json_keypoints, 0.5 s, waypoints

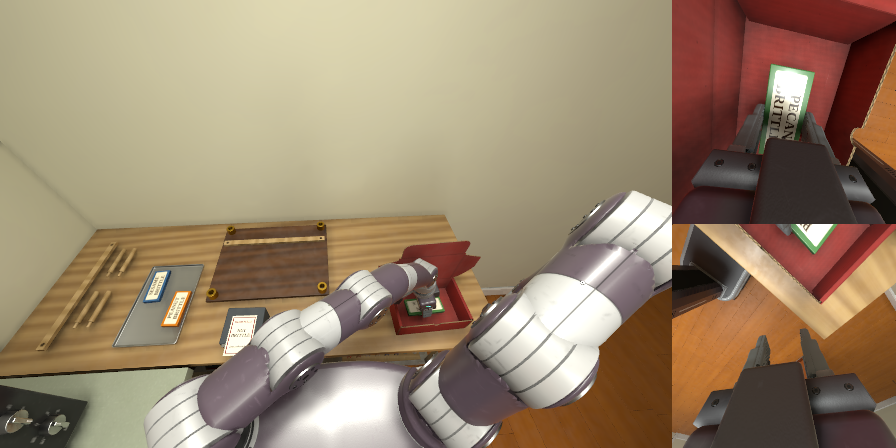R 210 -433 151, 0 0 -100, 77 -64 0, 45. L 354 -338 37, 0 -26 -96, -100 -1 0, 54. Base. Camera 21 -11 845, 67 -6 -74, -9 -100 0
{"right": {"points": [209.7, -432.4, 271.4, 184.7, -412.1, 151.3, 234.7, -453.7, 151.5]}, "left": {"points": [353.7, -306.6, 152.5, 316.5, -338.8, 36.8, 391.0, -337.8, 36.6]}, "base": [0.0, 0.0, 0.000]}

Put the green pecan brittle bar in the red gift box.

{"right": {"points": [209.5, -431.2, 271.7, 184.6, -410.9, 151.6, 234.2, -453.0, 151.8]}, "left": {"points": [353.5, -306.4, 134.4, 310.2, -339.2, 18.8, 397.6, -337.9, 18.8]}, "base": [0.0, 0.1, 0.000]}
